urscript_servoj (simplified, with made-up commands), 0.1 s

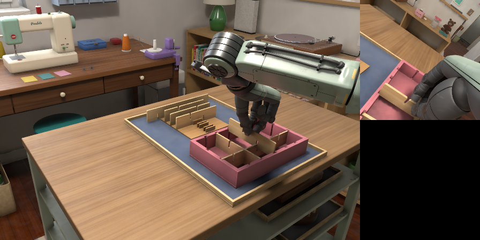R joints -17 13 82 -41 -109 109, 540 -10 946, 5 -10 -99, -17 -98 9, 0, tips 19 49 148, 31 66 150, 8 66 149, -14 51 68. Torso joints 837. Base. Camera 162 652 1330, 61 -65 -44, -72 -69 2
servoj([-0.2908, 0.2301, 1.4363, -0.7151, -1.9030, 1.8950])
rq_move(255)
set_thumb([0.019, 0.049, 0.148])
set_index([0.031, 0.066, 0.150])
set_middle([0.008, 0.066, 0.149])
set_ring([-0.014, 0.051, 0.068])
set_torso([0.837])
set_base([0.000, 0.000, 0.0000])

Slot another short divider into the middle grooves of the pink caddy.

servoj([-0.2893, 0.2344, 1.3879, -0.7051, -1.8687, 1.9232])
set_thumb([0.023, 0.079, 0.134])
set_index([0.027, 0.051, 0.143])
set_middle([0.006, 0.051, 0.141])
